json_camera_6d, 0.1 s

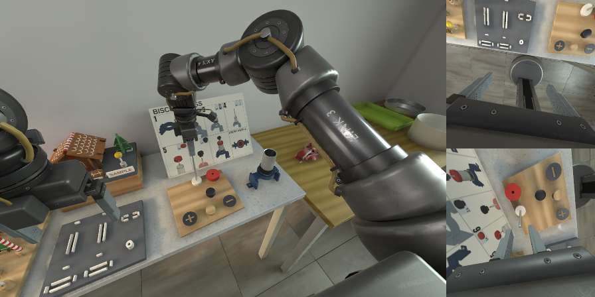R -117 2 613, 0 77 64, 29 62 -73, 32. L -257 131 290, 0 77 64, 95 -20 24, 110. Base. Camera 1440, 0 -77 -64
{"right": {"position": [-0.117, 0.002, 0.613], "rotation": [0.958, -0.186, 0.217, 0.286, 0.616, -0.734], "gripper": 0.032}, "left": {"position": [-0.257, 0.131, 0.290], "rotation": [-0.315, -0.609, 0.728, 0.949, -0.203, 0.241], "gripper": 0.110}, "base": [0.000, 0.000, 0.000]}

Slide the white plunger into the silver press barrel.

{"right": {"position": [-0.116, 0.011, 0.623], "rotation": [0.958, -0.186, 0.216, 0.285, 0.615, -0.735], "gripper": 0.032}, "left": {"position": [-0.257, 0.131, 0.290], "rotation": [-0.315, -0.610, 0.727, 0.949, -0.203, 0.241], "gripper": 0.110}, "base": [0.000, 0.000, 0.000]}
